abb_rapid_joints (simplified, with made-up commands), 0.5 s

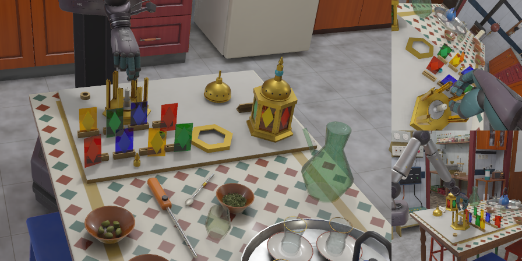R joints -12 32 5 113 7 -4 -11, 543 161 157, 3 1 -100, 95 32 3, 17, tips 15 31 124, 24 63 125, 6 63 125, -10 40 66, -21 39 59. Torso joints 685. Camera 2153 218 1039, -83 8 -55, 4 100 8
MoveAbsJ [-12.2,32.3,4.7,112.6,7.2,-3.7,-10.6], v10, fine, tool0;
g_MoveTo 16.9;
Set_thumb [15.4,30.9,124.0];
Set_index [23.6,62.9,125.1];
Set_middle [6.4,62.7,124.9];
Set_ring [-9.9,40.2,66.1];
Set_little [-20.8,39.1,59.3];
Set_torso [685.3];

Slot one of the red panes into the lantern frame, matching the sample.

MoveAbsJ [-31.1,42.1,-8.8,95.8,13.9,1.2,-5.1], v200, fine, tool0;
g_MoveTo 0.0;
Set_thumb [16.3,43.8,120.5];
Set_index [22.5,56.4,123.9];
Set_middle [6.4,57.0,122.6];
Set_ring [-10.4,40.1,62.4];
Set_little [-21.3,39.1,56.3];
